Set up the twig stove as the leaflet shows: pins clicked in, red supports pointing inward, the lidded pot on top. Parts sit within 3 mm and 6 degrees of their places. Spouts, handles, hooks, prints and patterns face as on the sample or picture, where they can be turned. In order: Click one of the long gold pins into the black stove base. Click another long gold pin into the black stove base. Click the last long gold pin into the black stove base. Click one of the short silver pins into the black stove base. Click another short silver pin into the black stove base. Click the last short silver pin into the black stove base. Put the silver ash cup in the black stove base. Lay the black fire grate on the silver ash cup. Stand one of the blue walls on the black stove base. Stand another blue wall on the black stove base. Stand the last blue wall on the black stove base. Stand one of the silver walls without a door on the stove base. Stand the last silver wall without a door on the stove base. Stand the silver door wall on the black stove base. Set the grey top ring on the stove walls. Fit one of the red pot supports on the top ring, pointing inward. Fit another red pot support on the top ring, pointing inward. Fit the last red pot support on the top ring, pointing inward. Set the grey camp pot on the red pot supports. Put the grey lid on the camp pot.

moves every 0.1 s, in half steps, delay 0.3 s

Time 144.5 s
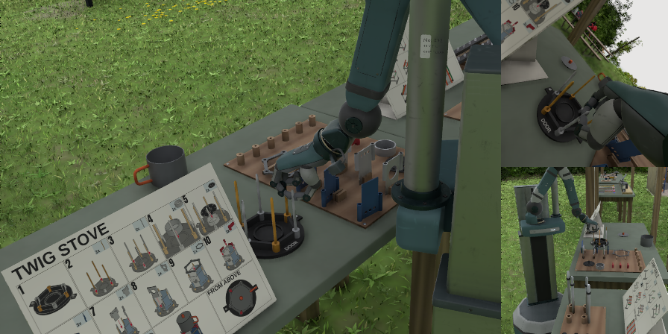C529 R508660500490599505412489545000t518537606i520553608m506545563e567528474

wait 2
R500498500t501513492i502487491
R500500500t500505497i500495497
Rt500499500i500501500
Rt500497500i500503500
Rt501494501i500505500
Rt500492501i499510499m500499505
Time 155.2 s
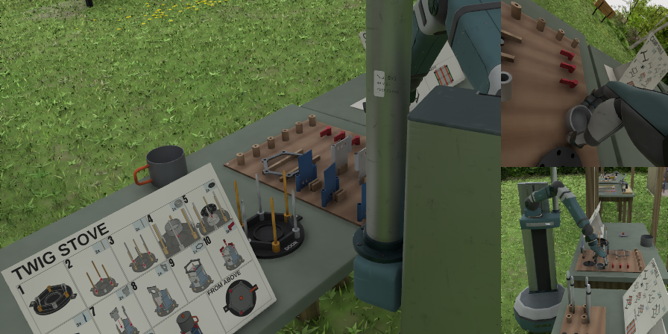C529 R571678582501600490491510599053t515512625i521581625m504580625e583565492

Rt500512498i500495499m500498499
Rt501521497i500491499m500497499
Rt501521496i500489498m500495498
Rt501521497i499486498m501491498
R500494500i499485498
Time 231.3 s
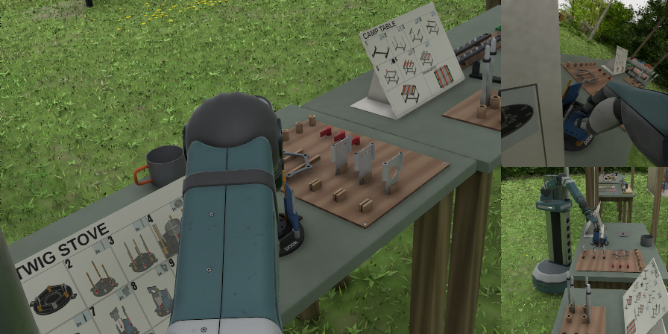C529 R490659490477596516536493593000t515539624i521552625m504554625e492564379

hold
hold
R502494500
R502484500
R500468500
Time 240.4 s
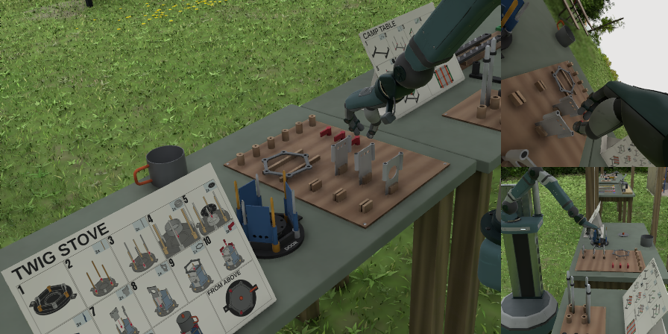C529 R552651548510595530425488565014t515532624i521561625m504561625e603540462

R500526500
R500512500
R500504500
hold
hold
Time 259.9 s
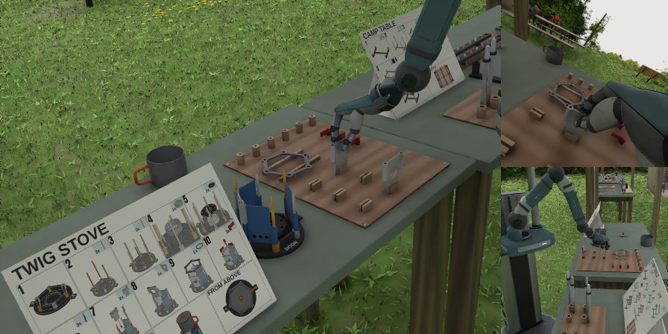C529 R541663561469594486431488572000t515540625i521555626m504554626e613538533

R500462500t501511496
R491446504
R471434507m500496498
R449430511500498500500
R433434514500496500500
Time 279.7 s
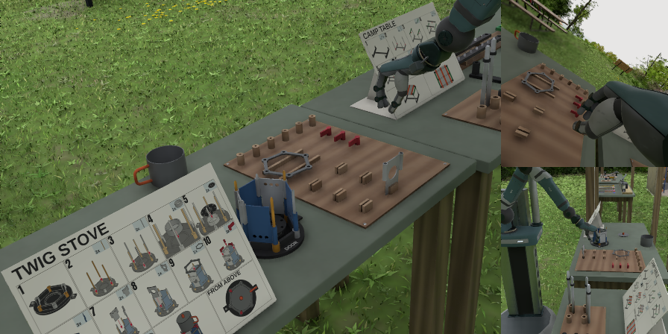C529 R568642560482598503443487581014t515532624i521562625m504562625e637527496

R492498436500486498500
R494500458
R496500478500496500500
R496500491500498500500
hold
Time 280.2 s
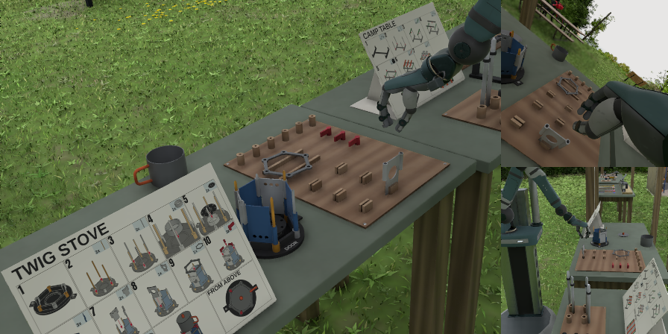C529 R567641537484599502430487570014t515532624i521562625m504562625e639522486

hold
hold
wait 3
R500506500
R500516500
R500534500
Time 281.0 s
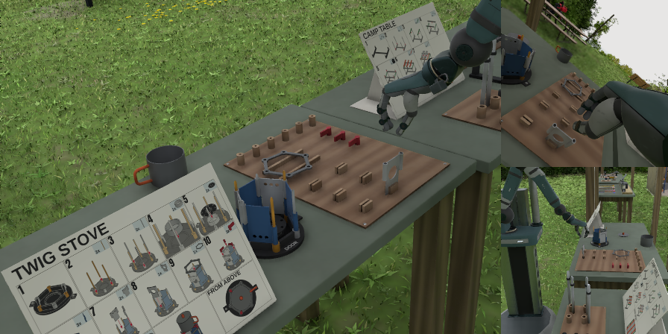C529 R566641534484599501428487569014t515532624i521562625m504562625e639522485

R498552500
R498564500
R500568502
R500558502
R500542500
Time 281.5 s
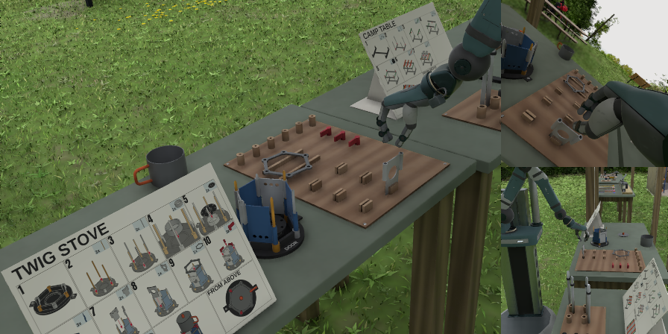C529 R566650534484599501428488569014t515533624i521562625m504562625e634525489

R500524498
R500512500
hold
hold
hold
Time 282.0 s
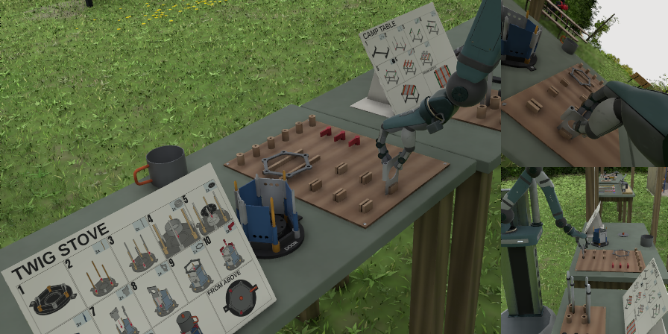C529 R566662534484599501428487569014t515532624i521562625m504562625e625533495

Rt500505500i500495500m500496500
hold
Rt500505500i500494500m500496500
Rt500504500i500494500m500496500
Rt500504500i500494500m500496500
Rt499504500i500495499m500496500
R500496500t499500500i500498499m500496500
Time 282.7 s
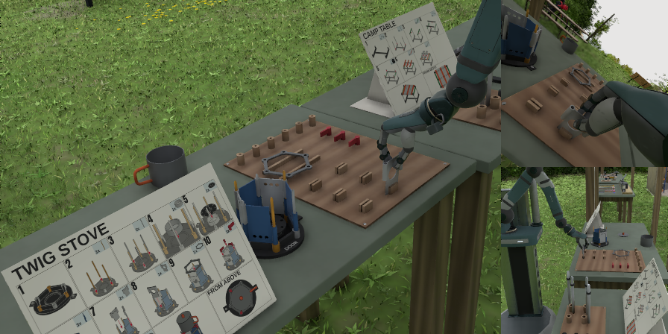C529 R566663534484599501428487569005t516537624i521557626m504558625e624533496

R502490500t500502499i500497499m500501500
R502478500t501506498i499495499m500500499
R500460500t501511497i499493498m500499499
R502442510500502500500t501512496i499491497
R507428527500506500500m500498499
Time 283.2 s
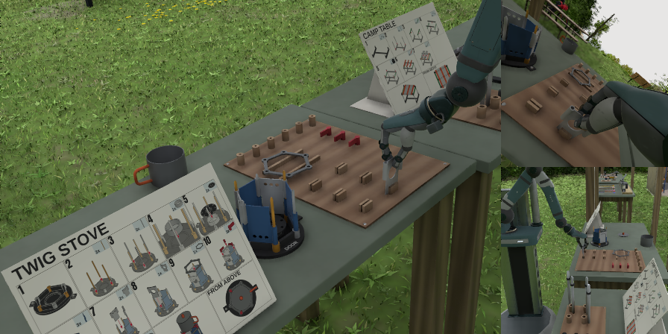C529 R566662534484599501428487569000t515538625i521553626m504553625e625533495

R513422546500510500500m500496499
R515422560500512500500
R517426570500514500500
R518430576500514500500
R519438570500514500500
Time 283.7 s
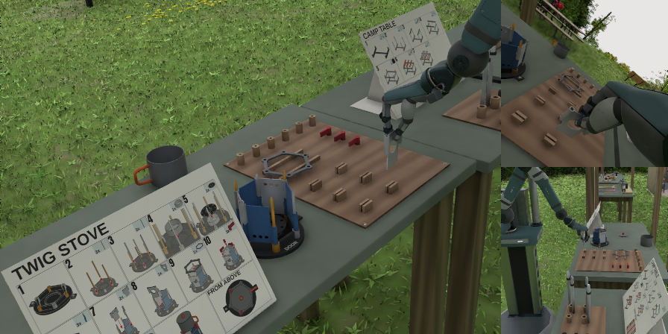C529 R567646540484599502431487572000t515540624i521552626m504554625e636525489

R517446560500512500500
R512460545500508500500
R507476527
R504490513
R503496506500500500500
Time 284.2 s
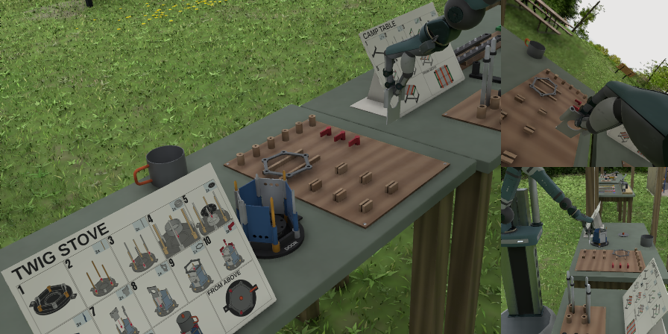C529 R571628558484599504441488580000t515540624i521552626m504554625e645521487

R502500502500500500500
hold
hold
hold
hold
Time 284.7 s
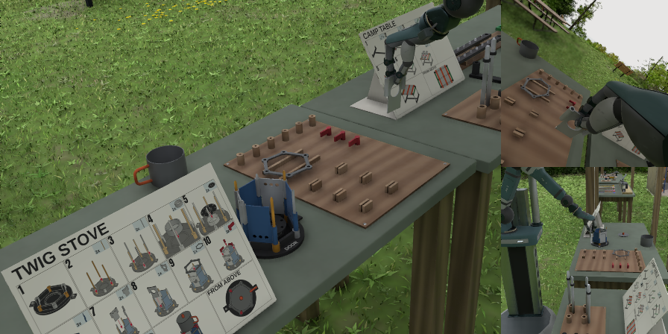C529 R572625562485599504442488581000t515540624i521552626m504554625e646521487

B495500498
B485500496
B474500494
Rt502511496m500496497 B465500493
B456500490
B449501488
B443501487
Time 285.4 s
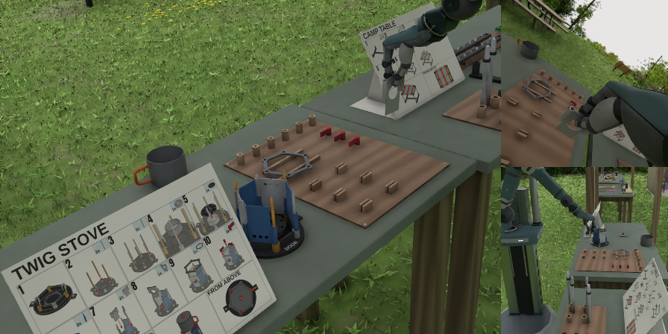C529 R570625558485599504443488581000t515540624i521552626m504554625e642521483

B438501488
B434501487
B432501485
B433501485
B435501486
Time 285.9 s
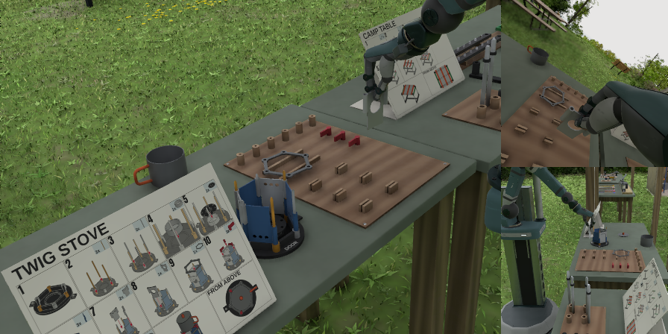C529 R555625540485599505447488584000t515540624i521552626m504553624e624521462

B439501487
B444501488
B451500489
B458500491
B467500492
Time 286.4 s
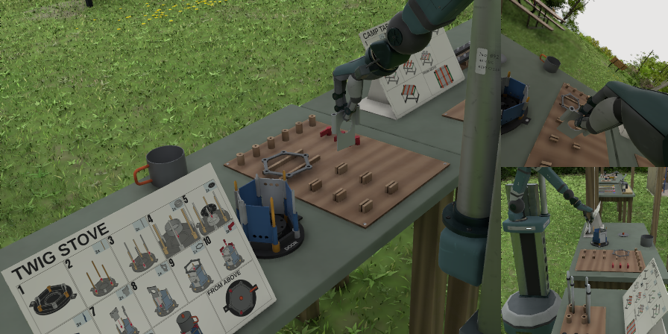C529 R535625517485599506452487587000t515540624i521552626m504553624e597521433

B477500494
B488500497
hold
hold
hold
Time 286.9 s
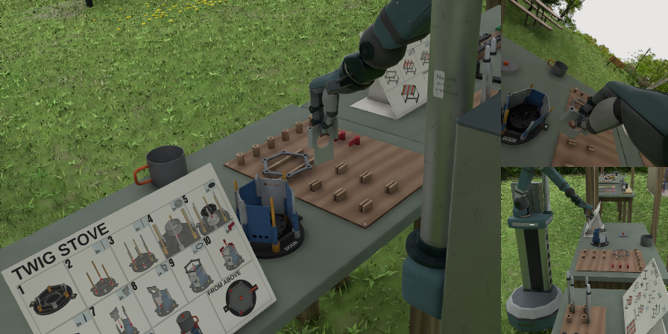C529 R525625507486599507454487588000t515540624i521552626m504553624e587521423

hold
R495500495
R488500492500496500500
R470502481500492500500
R452504470500488500500
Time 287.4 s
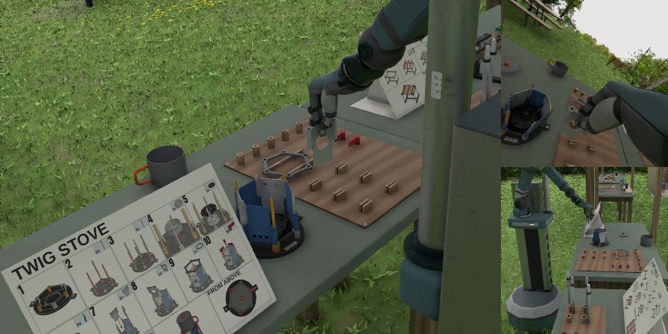C529 R524625506485599507455488588000t515540624i521552626m504553624e586521423

R438504463498486500500
R431504456498484500500
R436504459498484500500
R447504465498488500500
R465502476500492500500
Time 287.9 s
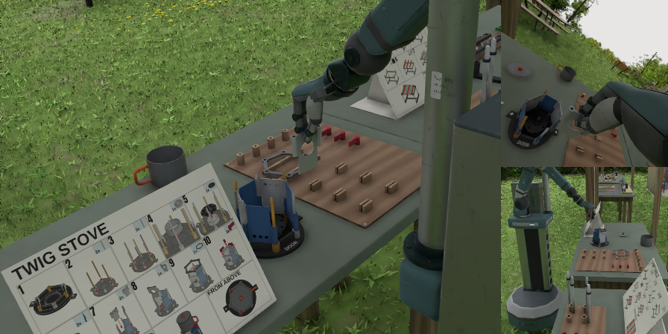C529 R515625501485599505448488584000t515540624i521552626m504553624e583521422

R481500487500496500500
R491500494
hold
R500500498500500500500
hold
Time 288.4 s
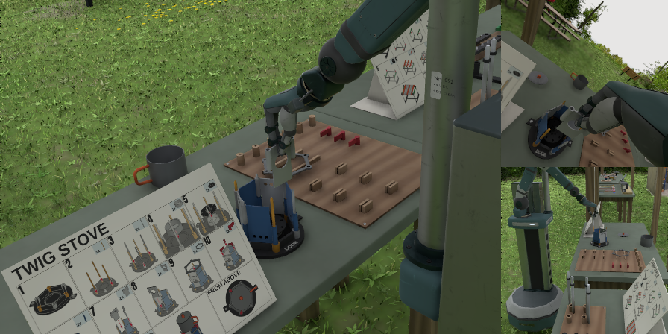C529 R503626493485599503440489579000t515540624i521552626m504553624e579523422

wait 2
R500506500
R500516500
R500530500
R500540500
R500544500504496497500
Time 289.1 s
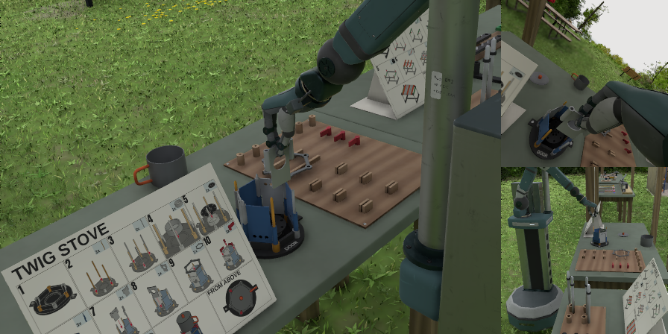C529 R503627493485599502439489579000t515540624i521552626m504553624e579523422

R500540498506494497500
R500528498504494497500
R500514498502496498500
R500506498
hold
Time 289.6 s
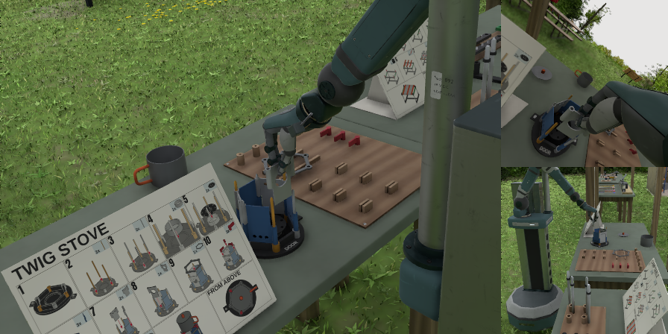C529 R503638493487599504437488577000t515540624i521552626m504553624e574526427

hold
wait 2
R500500500502498500500
R500504500
R500510500502496498500
R500518500
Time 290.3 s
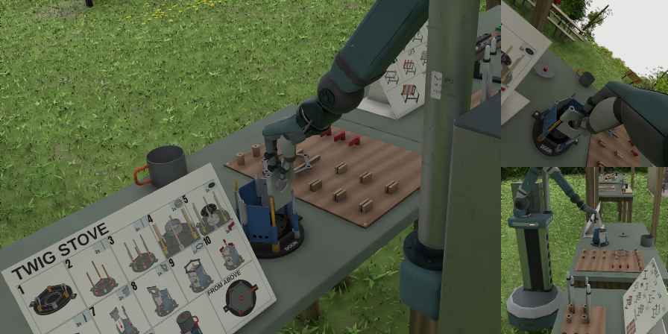C529 R503639492488599505436488576000t515540624i521552626m504553624e573527427

R500522500
R502524500500500502500
R502520500498502502500
R502512500496504503500
R500506502497506505500
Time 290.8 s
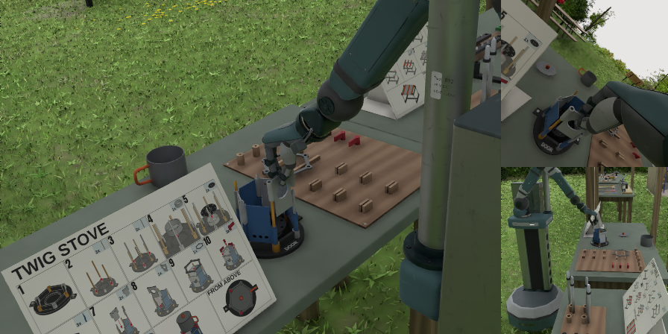C529 R502643493489599506434488574000t515540624i521552626m504553624e571528429

R502504502497506505500
R502504502496506503500
R502508502496504503500
R500514502
R500512500
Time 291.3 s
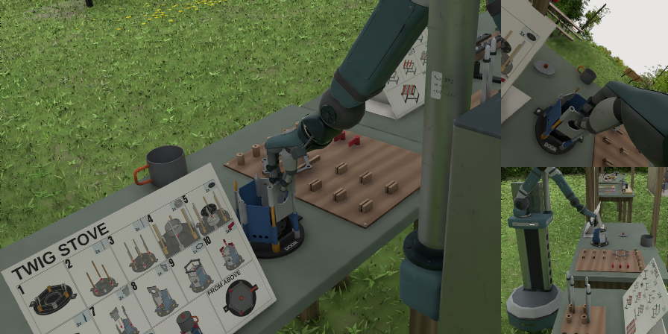C529 R503646493486599504438488578000t515540624i521552626m504553624e570530430

R500508500
hold
hold
hold
R502504500
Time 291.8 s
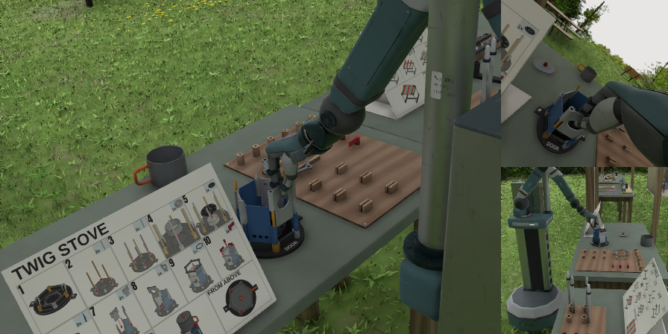C529 R503649493485599503439489579000t515540624i521552626m504553624e569531432

R502510500502500500500
R500520500502498500500
R500530500502498500500
R500534500
R502530500
R502520500
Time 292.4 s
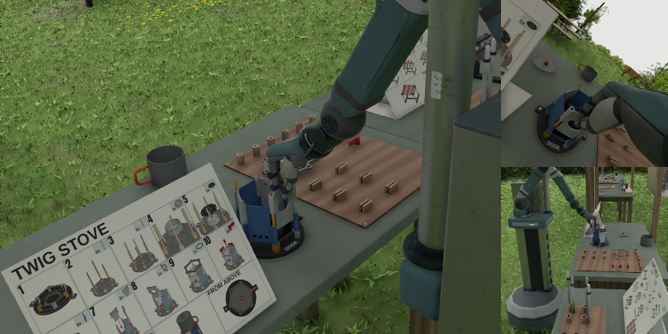C529 R503651493485599504439488578000t515540624i521552626m504553624e568532433

R500510500
R500504500
hold
hold
Rt501505498i500496498m501498499
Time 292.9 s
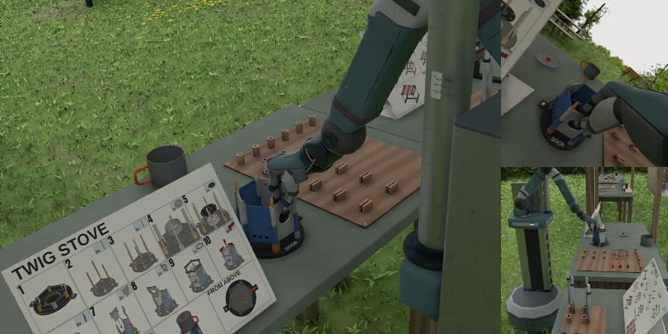C529 R503658493485599504438488578000t515540624i521552626m504553624e565536436

Rt500499500i500499500m500499500
Rt500498500i500502500m500502500
Rt500496500i500504500m499505500
Rt500493500i500511500m500508500
Rt500493500i500515500
Rt500496500i500510498m501503501
Rt500499500i500502499
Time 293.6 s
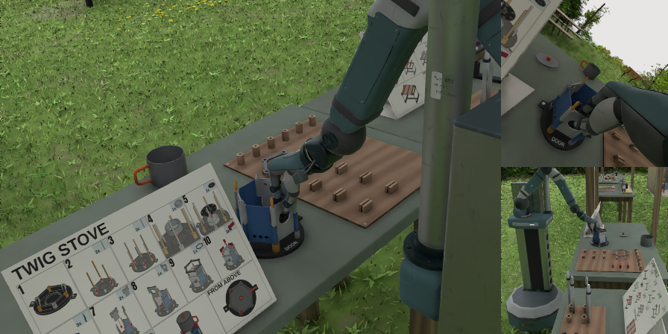C529 R503658493485599504438488578001t515537624i521552626m504555624e565536436

R500496500
R500492500
R502480500
R502462500
R500444500
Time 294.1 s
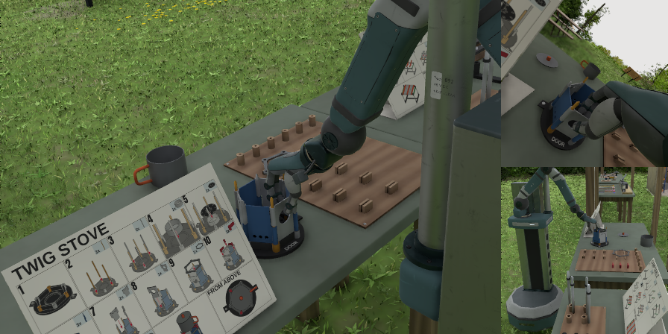C529 R503658493485599504438488578015t515532624i521563626m504561625e565536436

R500432502
R504434520500502500500
R511446551500508498500
R518466578499510496500
R521484592499512496500
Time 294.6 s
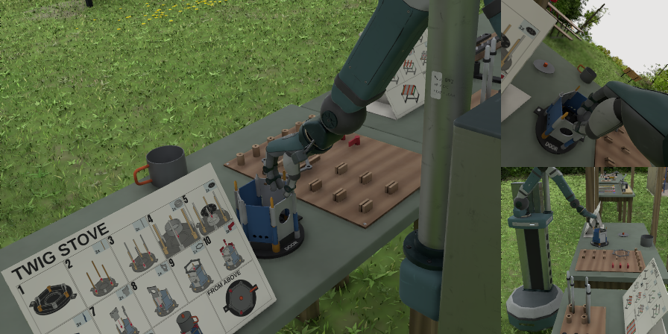C529 R503646493485599504439487578015t515532624i521562626m504561625e570530431

R524496597499512496500
R526502599499510496500
R526504599499510496500
R526504597499510496500
R524504589499508496500
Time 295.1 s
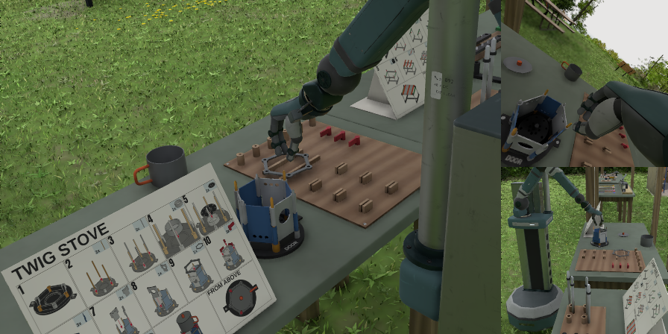C529 R507638513489599505446490583015t515532624i521562626m504561625e573531436

R520504574501506496500
R516502552502504498500
R510500531
R507500515
R503500506
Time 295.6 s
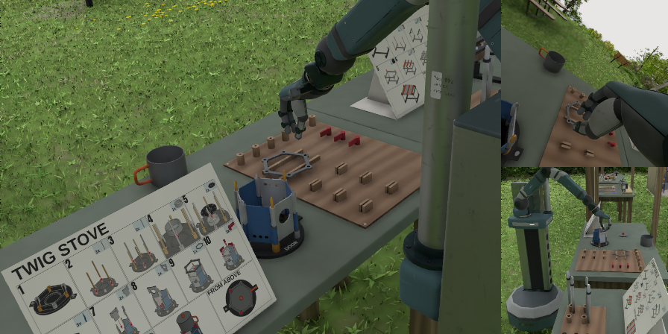C529 R513639537493600504452493588015t515532624i521562626m504561625e572541448

hold
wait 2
Rt500498500i500503500m500501500
Rt500483503i500521501m500513502
Rt500459498i500546494m499536499
Rt500443487i500559484m500554490
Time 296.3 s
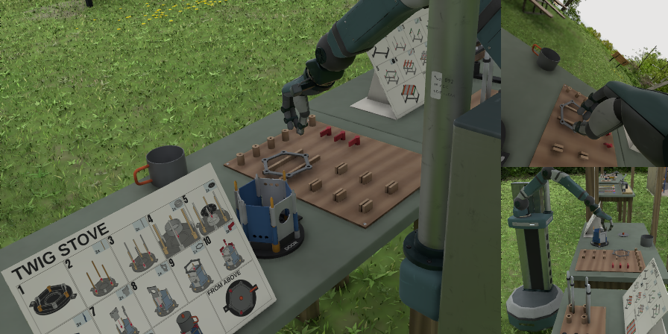C529 R514640542494600505453493588015t515532624i521562626m504561625e572543451

Rt498450482i499543484m500554482
Rt500468482i500526486
Ri500511492m500518489
Rt501495495m500507496
hold
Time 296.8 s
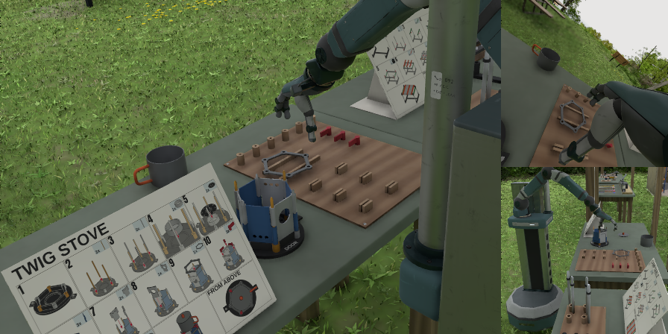C529 R514640542494600505453493588096t515478617i521619615m504612619e572543451

B503500505
B511500519
R500500500 B522501538
R500500500 B530501552
B532502555
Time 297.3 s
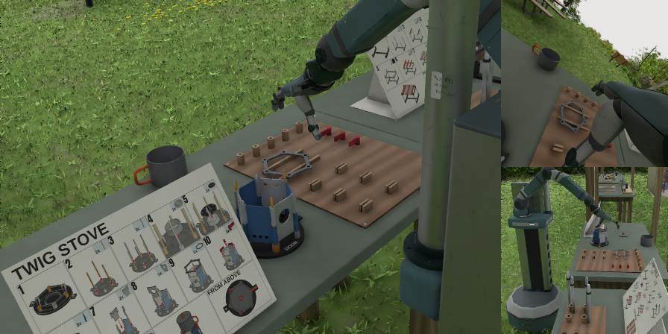C529 R514639542494600505453493588096t515464607i521630607m504631608e572543451

B529501551
B522501537
B511500518
hold
R500498498
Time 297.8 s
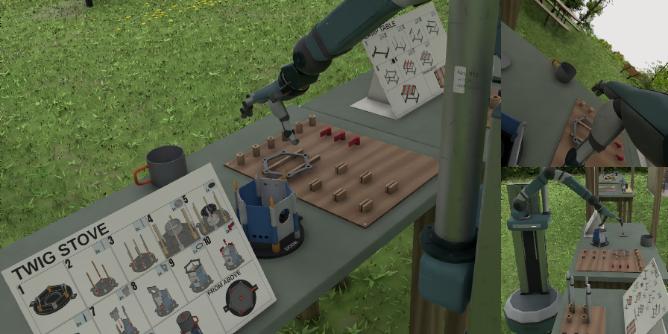C529 R498640536493600504438493578096t515464607i521630607m504631608e571543457

hold
R503500504
hold
hold
R503504506500500500500t500502503i500496504m500496504
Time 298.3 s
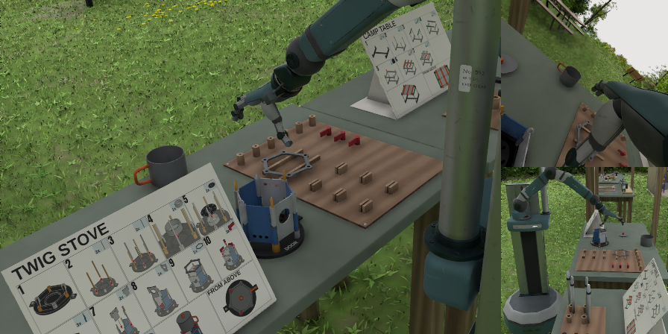C529 R495639535493600503436493576096t515464607i521630607m504631608e571543458

R504510513500502500500t500510509i500488510m500487510
R509522529500504498500t500512509m500487510
R516534544500506498500t500508506i500498501m500499500
R521546561500508498500t500502501i500499500m500500499
R524554573500508498500t500497498i500497502m500498501
